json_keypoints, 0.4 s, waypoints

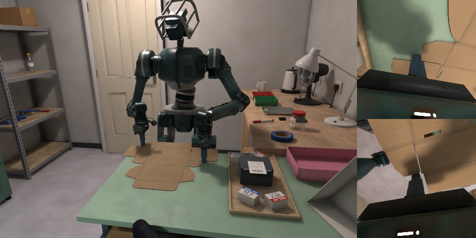R 359 -166 848, 1 0 -100, 100 -2 1, 0. L 514 196 852, 1 0 -100, -1 -100 0, 0. Base. Camera 1532 297 1393, -93 -20 -31, -20 98 -3
{"right": {"points": [357.2, -166.2, 968.5, 348.5, -166.2, 848.4, 368.5, -166.5, 848.6]}, "left": {"points": [513.5, 195.9, 972.1, 514.3, 186.0, 852.1, 514.6, 206.0, 852.1]}, "base": [0.0, 0.0, 0.000]}

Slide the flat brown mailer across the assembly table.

{"right": {"points": [369.8, -179.9, 1018.1, 358.5, -169.0, 898.7, 378.5, -169.5, 898.4]}, "left": {"points": [505.3, 187.0, 1019.5, 508.8, 174.2, 899.8, 506.2, 194.1, 899.3]}, "base": [0.2, 0.1, 0.000]}
